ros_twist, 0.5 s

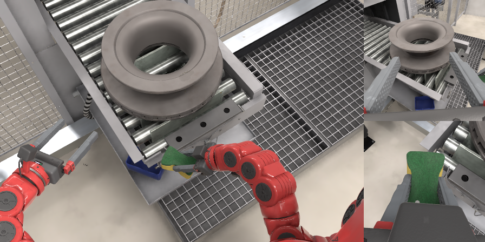R 525 81 860, 55 40 -73, 55 -83 -4, 40. L 640 290 1098, 50 -80 -32, -84 -55 5, 80. Camera 178 289 1868, 40 -25 -88, -55 -83 -1

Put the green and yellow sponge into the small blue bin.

right_twist: {linear: {x: 0.140, y: -0.082, z: 0.131}, angular: {x: -0.04, y: 0.00, z: -0.32}}
right_gripper: {position: 0.038}
left_twist: {linear: {x: 0.000, y: 0.000, z: 0.000}, angular: {x: 0.00, y: 0.00, z: 0.00}}
left_gripper: {position: 0.080}
